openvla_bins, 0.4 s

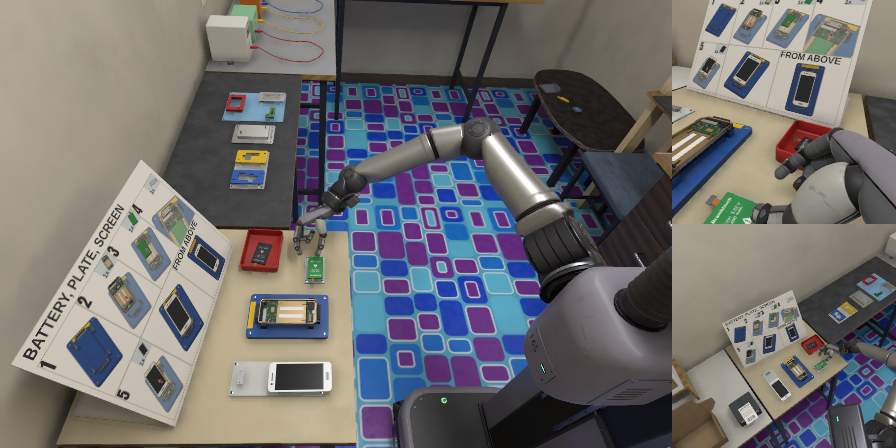R -65 64 932, -5 100 6, -100 -5 -4, 17, tips 12 19 105, 12 60 105, 6 37 63, -8 34 56. Base. Camera 802, 4 -65 -76

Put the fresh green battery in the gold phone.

135 133 130 128 126 128 55 128 128 128 128 128 128 128 128 128 128 128 128 128 128 128
